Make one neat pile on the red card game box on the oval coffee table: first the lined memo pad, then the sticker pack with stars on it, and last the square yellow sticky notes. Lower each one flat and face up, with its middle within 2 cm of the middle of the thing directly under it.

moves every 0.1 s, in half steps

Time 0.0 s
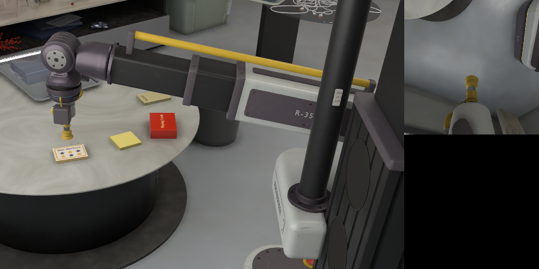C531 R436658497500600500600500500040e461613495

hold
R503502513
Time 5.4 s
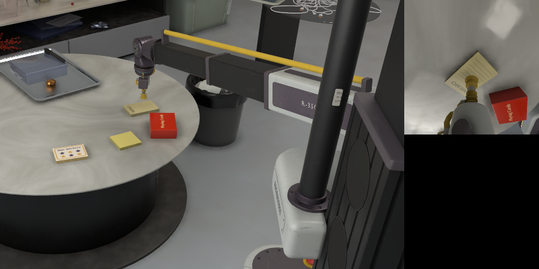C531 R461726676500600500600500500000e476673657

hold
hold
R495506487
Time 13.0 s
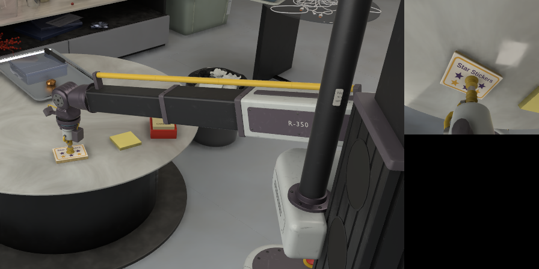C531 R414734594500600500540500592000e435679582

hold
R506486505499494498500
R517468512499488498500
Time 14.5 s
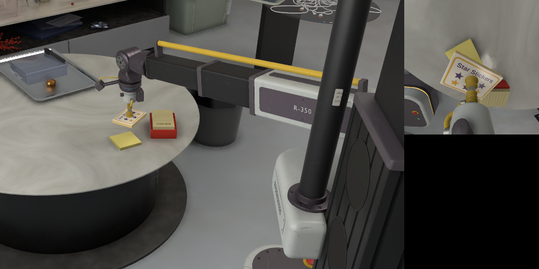C531 R457715624500600500462500592000e475662608

R588494561500456500500
R587498559502458499500
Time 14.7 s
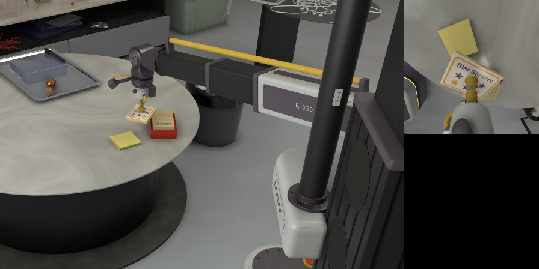C531 R466714630500600500448500586000e483661613

R577502554500458500500
R564506544500458500500
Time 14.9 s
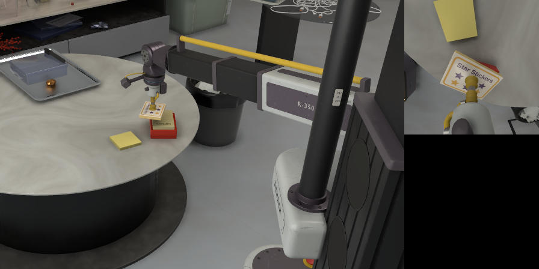C531 R474714636500600500437500577000e490661617

R545512531500464500500
R529516521502472499500
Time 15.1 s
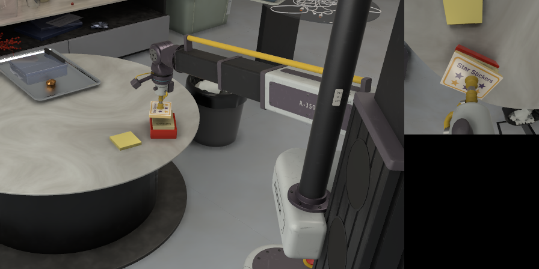C531 R479715639500600500427500568000e495662621

R513512510502484499500
hold
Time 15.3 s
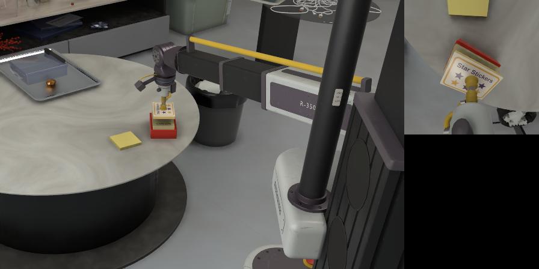C531 R480717641500600500423500563000e496664621

hold
hold
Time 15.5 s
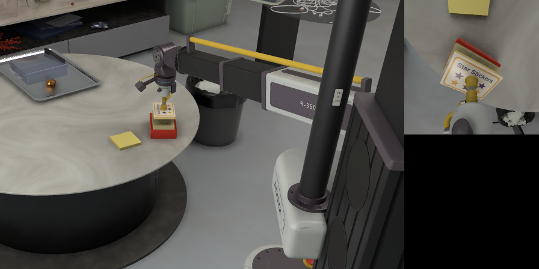C531 R481717641500600500422500563000e496664621

R500516500
R500530500
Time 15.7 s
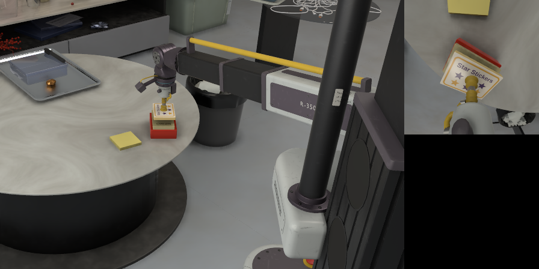C531 R481718641500600500422500563000e496664621

R500532500
R500522500500500500530
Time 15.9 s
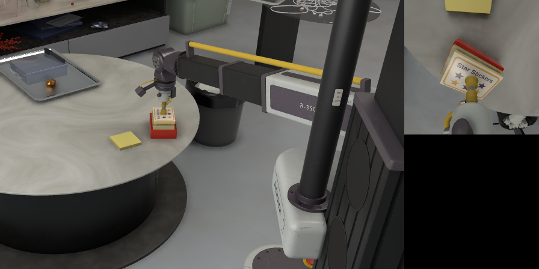C531 R481721641500600500422500563000e496668621

hold
R500504500
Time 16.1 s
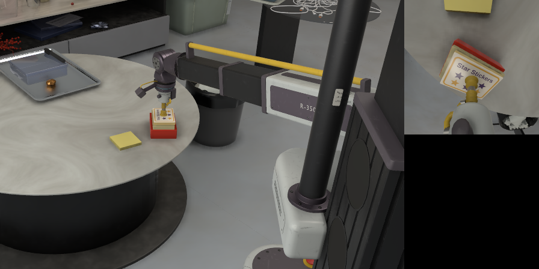C531 R481722641500600500422500563040e496668622

hold
hold
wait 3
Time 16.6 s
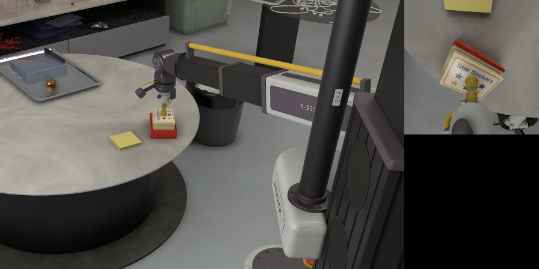C531 R481722641500600500422500563040e496669622

R494484495
R486466488
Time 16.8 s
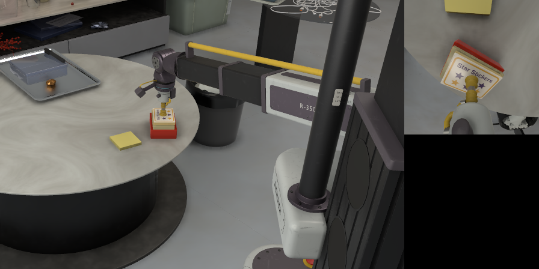C531 R480721640500600500422500563040e496668621

R465458471
R447466455
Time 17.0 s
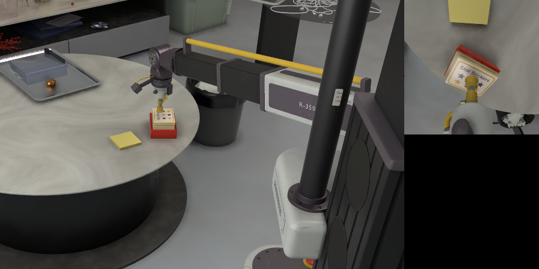C531 R476716637500600500422500563040e493664619

R430486443
R425502439
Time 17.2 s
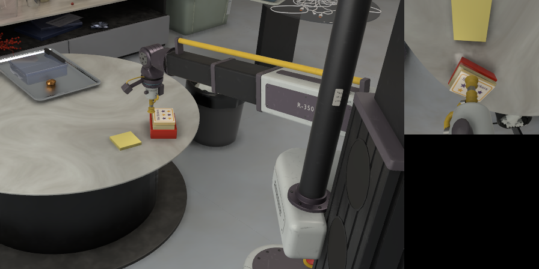C531 R469715631500600500422500563040e487662614

R424520438
R428530440
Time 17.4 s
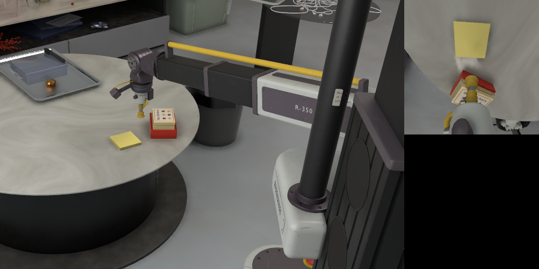C531 R461718625500600500422500563040e481664609

R438540450
R452542461498500501460
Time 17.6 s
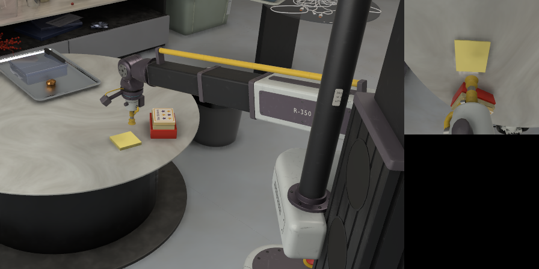C531 R456722620501600500422500563040e475667605

R470540475
R485532487
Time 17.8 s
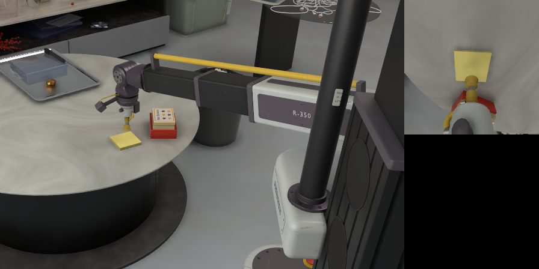C531 R453726618500600500422500563000e472671602

R494520495
hold
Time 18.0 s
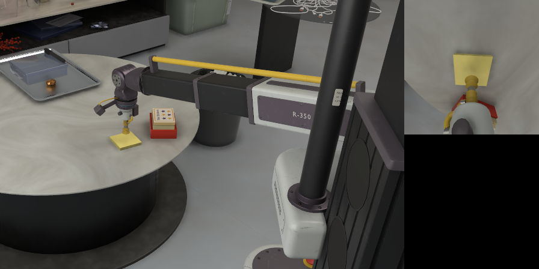C531 R452727618500600500422500563000e471673602

hold
hold
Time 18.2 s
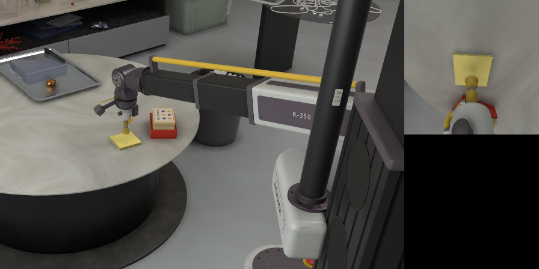C531 R452727618500600500422500563000e471673602

R500518500
R500536500
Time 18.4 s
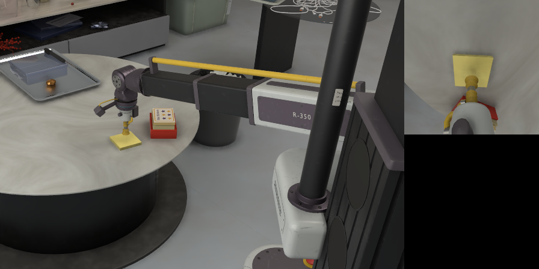C531 R452729618500600500422500563000e471674602

R500540500
R502530499
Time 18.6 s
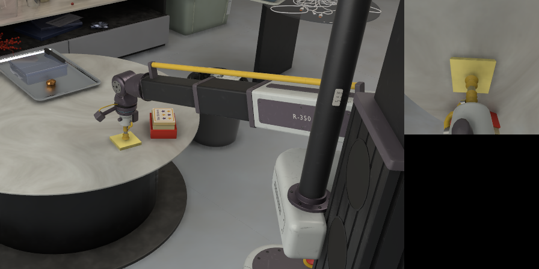C531 R452733618500600500422500563000e471678602

R502516499
hold
hold
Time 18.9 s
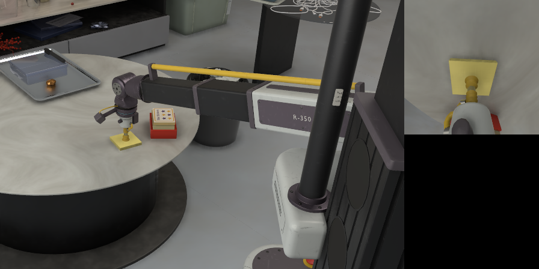C531 R453734618500600500422500563000e471679602

R501480502500502500500
R505454503500508500500
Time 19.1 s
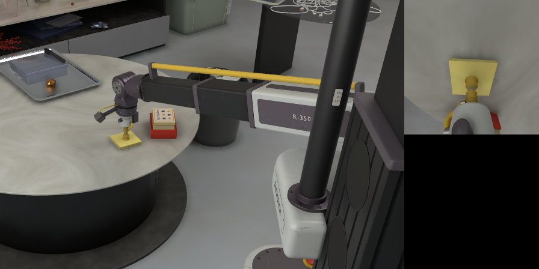C531 R453732618500600500423500564000e471678602

R514422512500516500500
R527408522500522500500
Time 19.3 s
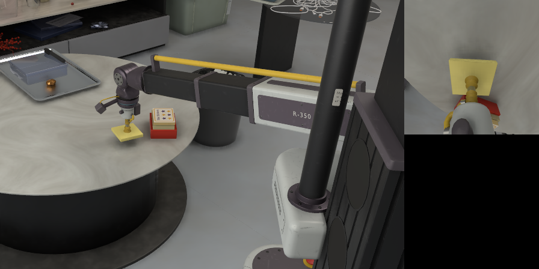C531 R454724619500600500427500568000e472672603

R548406539500526500500
R565420551500528500500
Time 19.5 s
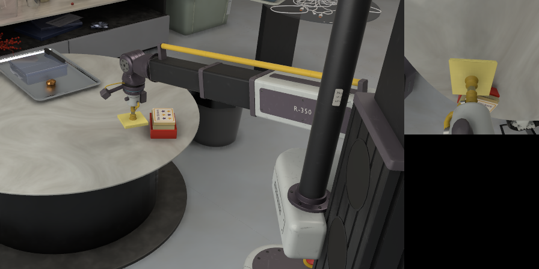C531 R459715623500600500433500575000e476664605

R582444566500528500500
R585468570500528500500
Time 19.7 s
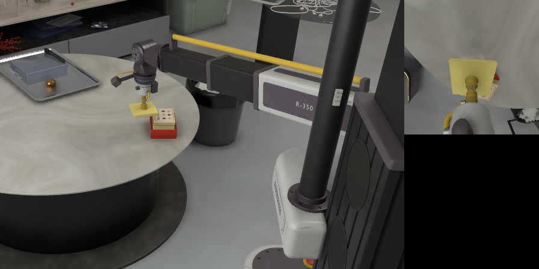C531 R468710630499600500441500581000e483658610

R580496567500528500500
R569514555502528499500
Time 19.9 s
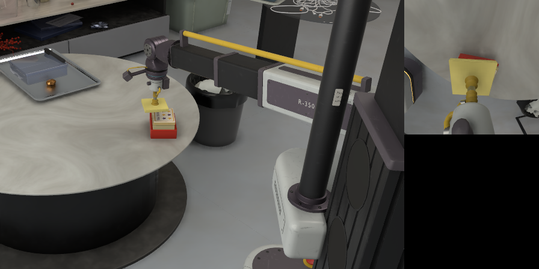C531 R475710636499600500449500586000e490657616

R548526539502524499500
R528528523500518500500
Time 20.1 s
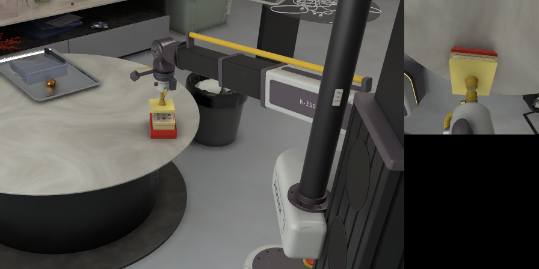C531 R480713640500600500456500590000e495659620

R510518510500510500500
hold
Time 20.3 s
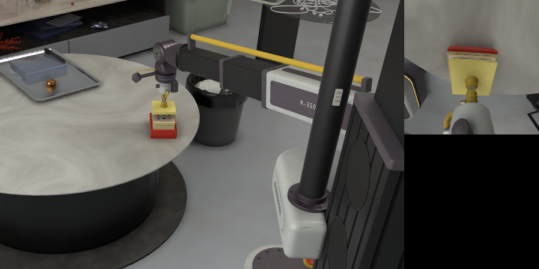C531 R481714640500600500459500591000e496661621

R500500500
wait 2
R500514500
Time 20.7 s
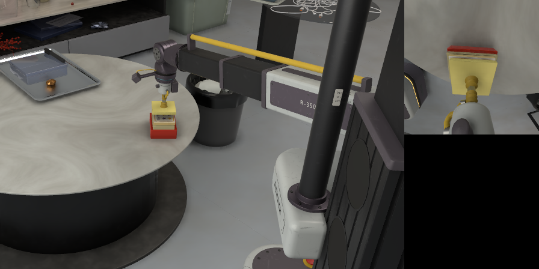C531 R481714640500600500459500591000e496661621

R500528500
R500532500
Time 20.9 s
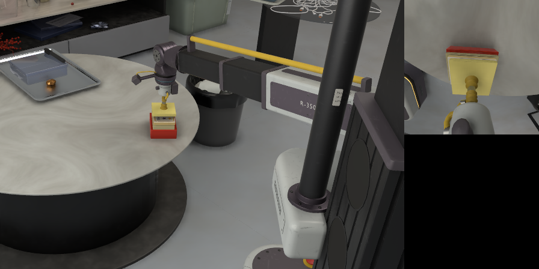C531 R481717640500600500459500591000e496664621

R500524500500500500530
R500514500
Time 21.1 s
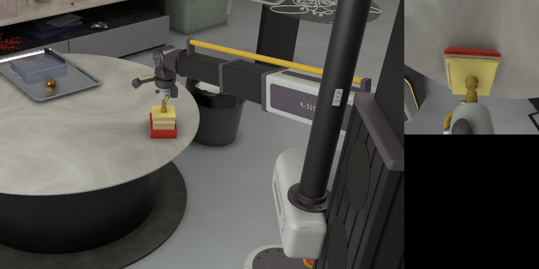C531 R481719640500600500459500591000e496666621

hold
hold
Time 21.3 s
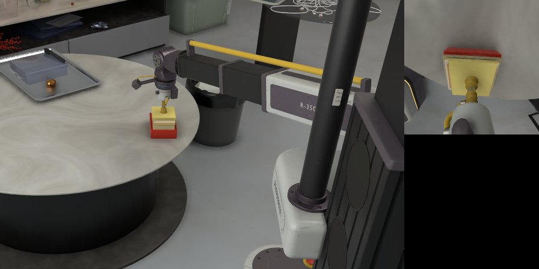C531 R481720640500600500459500591040e496667621

hold
hold
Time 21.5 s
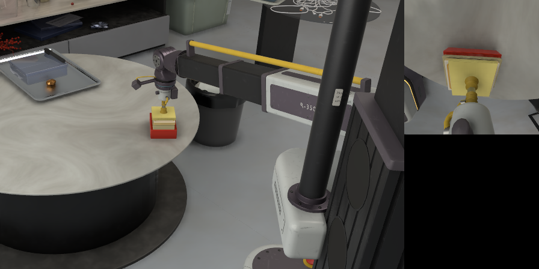C531 R481720640500600500459500591040e496667621

R502476499
R503450495
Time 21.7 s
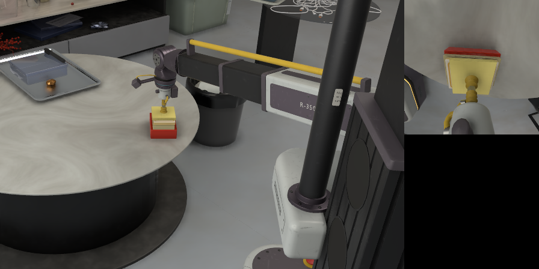C531 R481717640500600500459500591040e496666621

R510420487
R517408479
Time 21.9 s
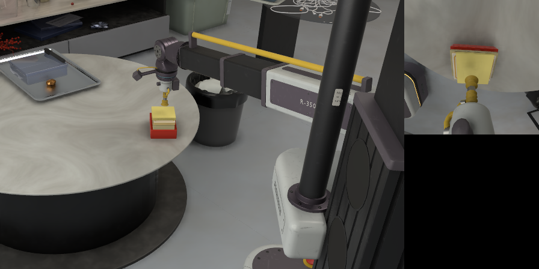C531 R482709639500600500459500591040e497659620

R524406469
R529420462
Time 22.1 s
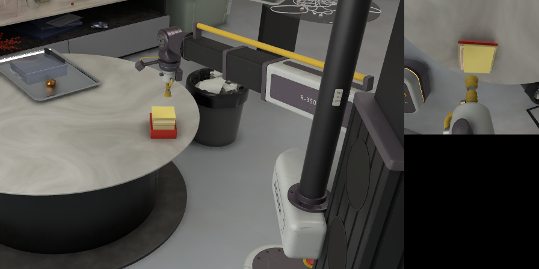C531 R484700636500600500459500591040e499651617

R529440462
R522458470
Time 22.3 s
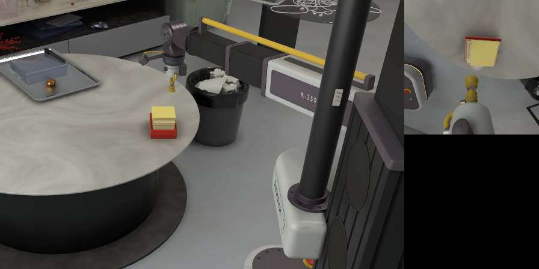C531 R487694632500600500459500591040e502645613

R512478483
hold
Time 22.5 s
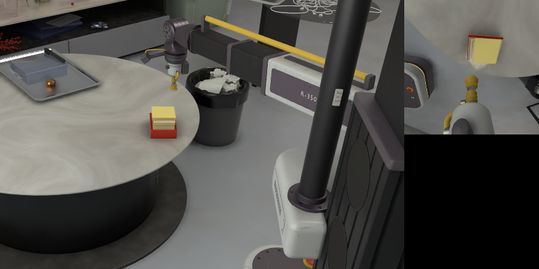C531 R488692630500600500459499591040e504642611

hold
hold
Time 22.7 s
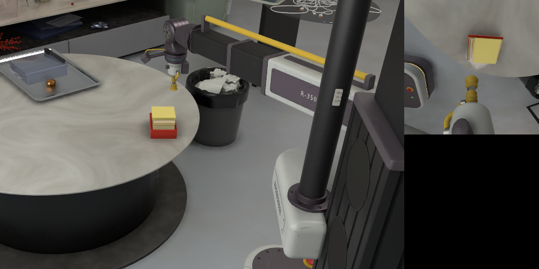C531 R488693631500600500459500591040e504642611

hold
hold
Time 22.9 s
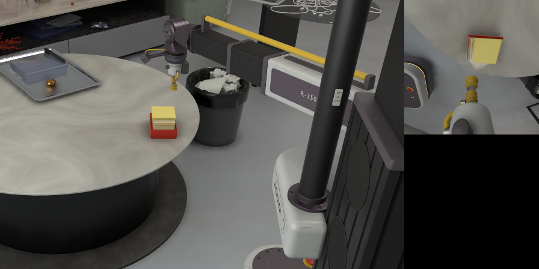C531 R488693631500600500459500591040e504642611

hold
hold
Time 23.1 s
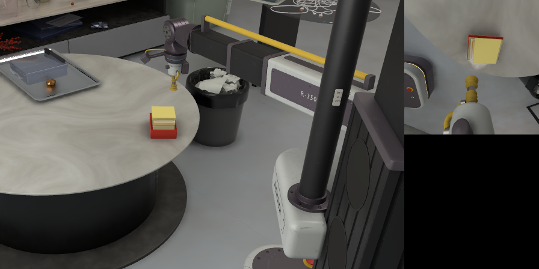C531 R488693631500600500459500591040e504642611

hold
hold
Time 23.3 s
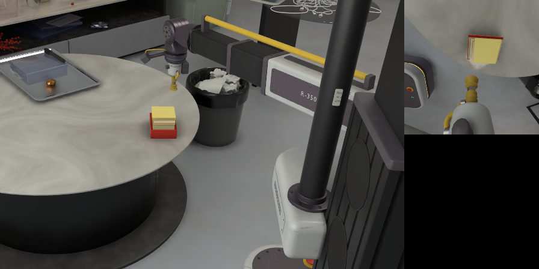C531 R488693631500600500459500591040e504642611

done
